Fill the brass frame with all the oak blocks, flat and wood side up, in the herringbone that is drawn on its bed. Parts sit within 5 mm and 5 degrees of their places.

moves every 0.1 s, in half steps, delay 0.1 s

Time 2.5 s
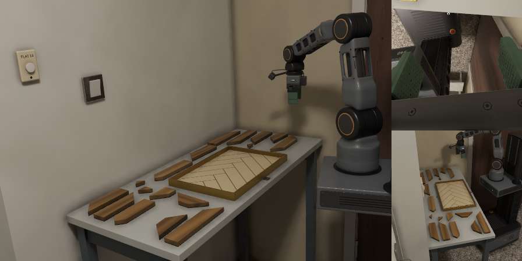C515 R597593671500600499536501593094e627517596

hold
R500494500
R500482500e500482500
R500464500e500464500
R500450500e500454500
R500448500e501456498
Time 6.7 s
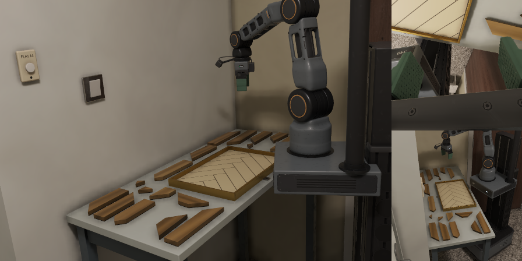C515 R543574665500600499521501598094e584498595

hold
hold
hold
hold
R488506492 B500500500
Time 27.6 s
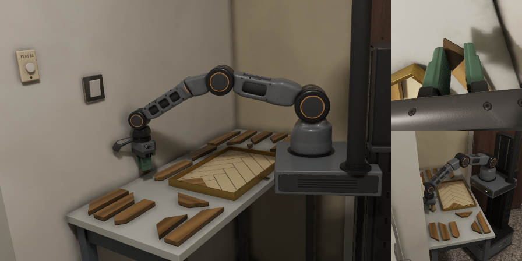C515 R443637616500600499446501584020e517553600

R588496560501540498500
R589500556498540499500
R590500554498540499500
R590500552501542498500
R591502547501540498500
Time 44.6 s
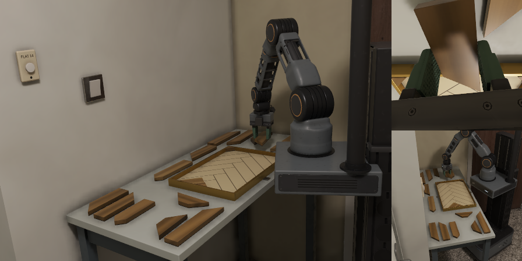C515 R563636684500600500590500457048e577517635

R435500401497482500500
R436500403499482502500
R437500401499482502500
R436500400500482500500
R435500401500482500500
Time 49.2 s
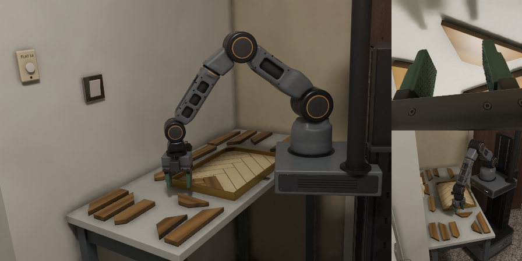C515 R473638570501600500598499480058e531526577

R405500447499532502500
R404502449499532502500
R404504449499532502500
R416510454500528500500
R432514462500524500500
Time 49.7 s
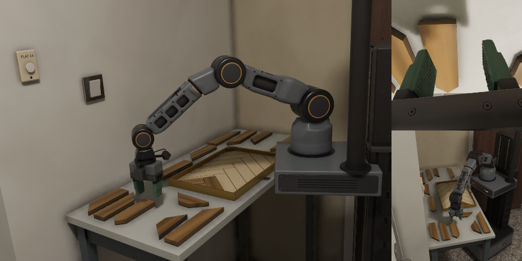C515 R449638556501600500588499453058e520545571

R457522476500514503500
R477524490500508503500
R491516498
hold
hold
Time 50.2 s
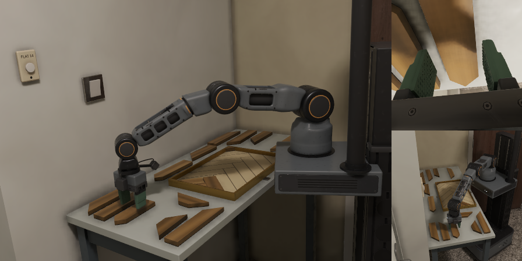C515 R439643550501600500582499442058e515562568

hold
R500512500500498500500
R500522500
R500526500
R500518500
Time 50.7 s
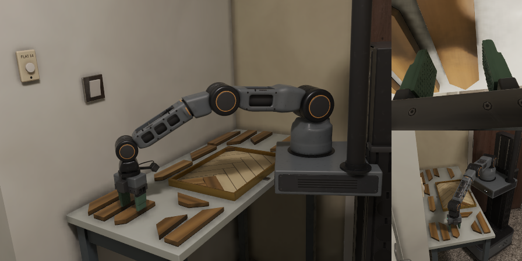C515 R439645550501600500582499443058e515564568

R500510500
hold
hold
R500500500500500500480
hold
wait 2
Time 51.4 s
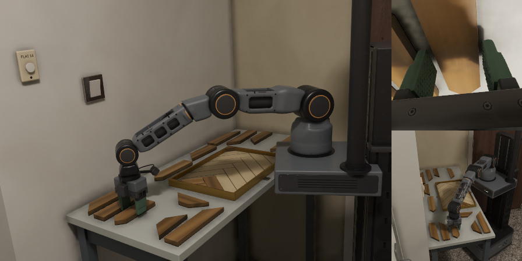C515 R439648550501600500582500443058e515566568

hold
hold
hold
hold
R500484500
R503468503
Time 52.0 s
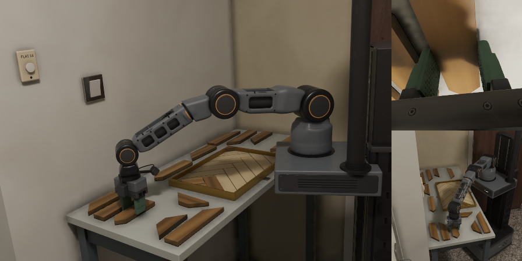C515 R439648550501600500582500443048e515566568

R514448515500506500500
R529444533500512500500
R548454557500522500500
R567474576498530499500
R576488584498534499500
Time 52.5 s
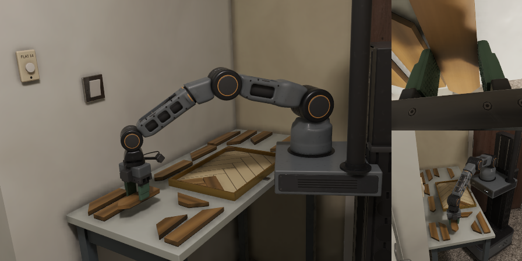C515 R444637557500600500577500436048e518549571

R579496586500534500500
R579500586501536498500
R579500586501536498500
R579500586501534498500
R580500588501534498500
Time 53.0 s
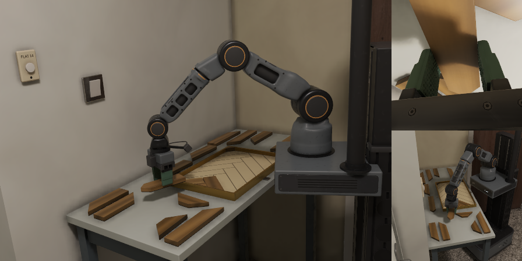C515 R464636579500600499553499415048e527530582

R577500588501536498500
R574502585500534500500
R568504577500530500500
R559508564501526498500
R539514544501518498500
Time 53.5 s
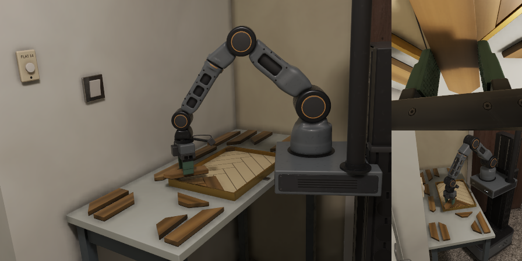C515 R483636601500600499525499403048e536520593

R522518524501510498500
R509512511
R503504503500502500500
hold
hold
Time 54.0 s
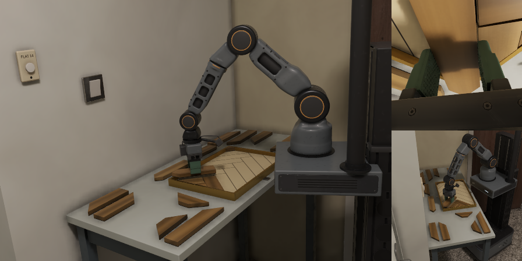C515 R489639608501600500516500401048e537520597

R500508500500498500500
R500518500
R494520498
R488516495
R490510494
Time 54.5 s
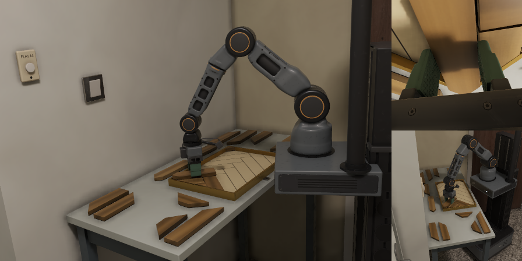C515 R488642608501600500517500401048e535522597

R494506498500500500510
R497502500500500500507
hold
hold
hold
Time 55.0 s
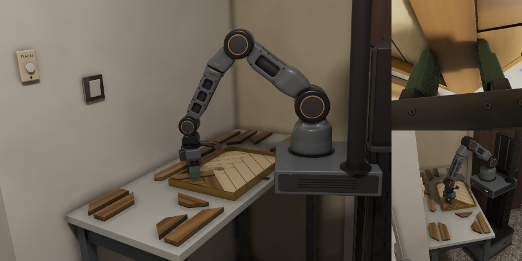C515 R487643607501600500516500401053e534524597

R500500500
hold
hold
R497488503500496500500
R495478509500494500503
R487476521499486502500
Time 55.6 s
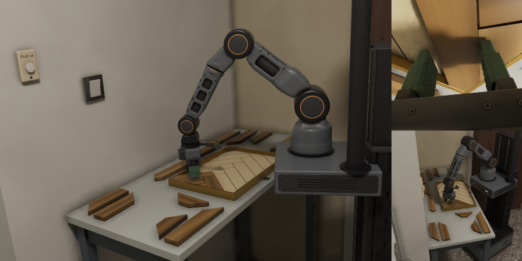C515 R487642607501600500518500402055e534523597

R480482533500478500500
R471486543500472500500
R467490551500466500500
R464494554500464500500
R463498555500464500500
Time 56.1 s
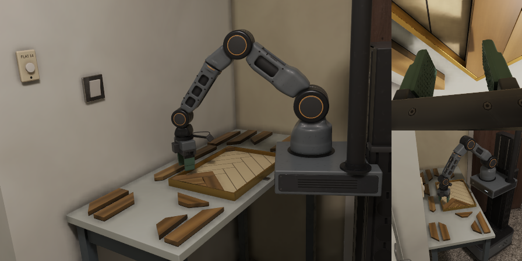C515 R480638617501600500541499409058e534524601

R463500555500464500500
R464502554500464500500
R464504554500464500500
R466506552502464501500
R471508546502468501500
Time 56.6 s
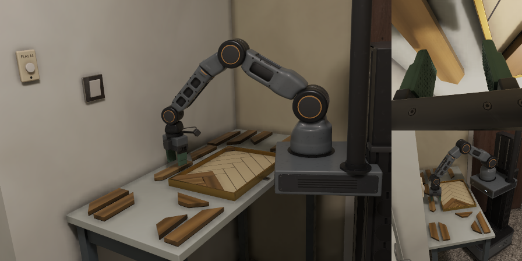C515 R470639631501600499568499427058e530532608

R476512537500474500500
R483520525500484500500
R490522515499492502500
R496514505
R499504502500498500500
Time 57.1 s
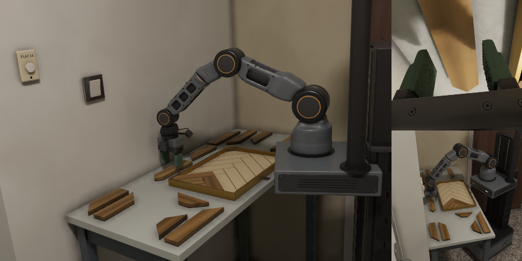C515 R465643638500600499579499439058e527540612

hold
hold
R500512500
R500524500
R500526500
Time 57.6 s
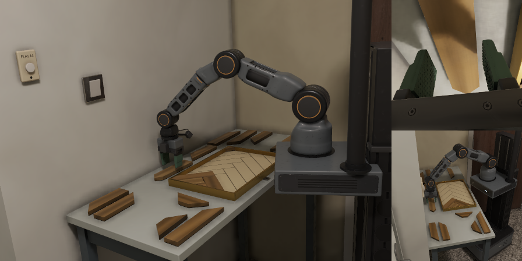C515 R465645638501600499580499440058e526541613

R500516500
R500508500
R500504500
hold
R500500500500500500480
hold
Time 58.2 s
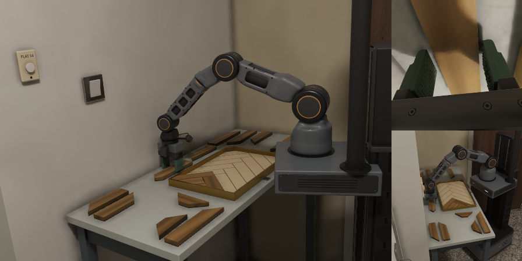C515 R465648638501600499580499440058e525544613

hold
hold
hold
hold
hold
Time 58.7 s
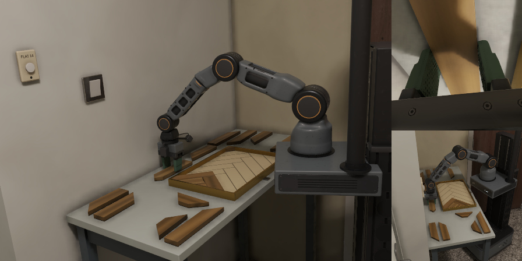C515 R465648638501600499580499440049e525544613

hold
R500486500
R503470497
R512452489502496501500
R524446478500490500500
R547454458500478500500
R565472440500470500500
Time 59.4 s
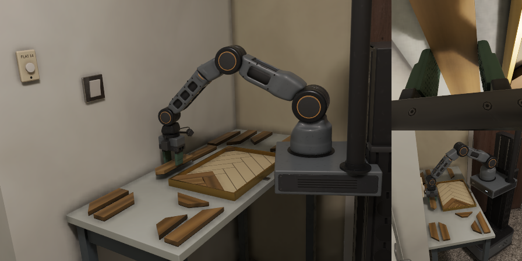C515 R468640636500600500582500442049e529536611

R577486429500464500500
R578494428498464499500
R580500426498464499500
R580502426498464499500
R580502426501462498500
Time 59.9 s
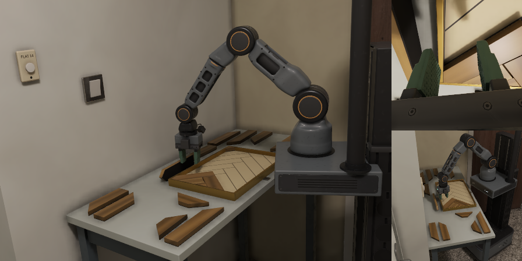C515 R487635619500600500595500469042e539520602

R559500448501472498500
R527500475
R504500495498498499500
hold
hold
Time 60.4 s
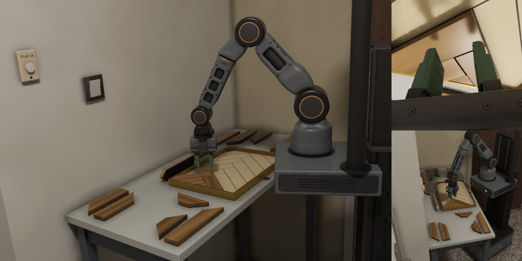C515 R499636609500600500599500488038e544514597

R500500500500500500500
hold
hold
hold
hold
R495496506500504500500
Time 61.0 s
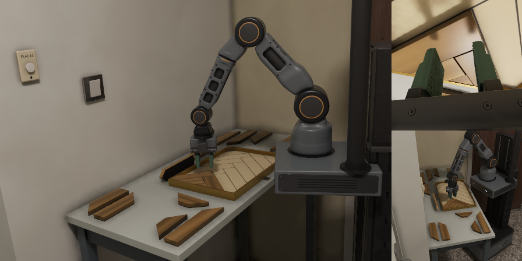C515 R499636609500600500599500488038e544514597

R485492514500508500500
R472492526500514500500
R457496537500520500500
R444498549500528500500
R436500559500532500500
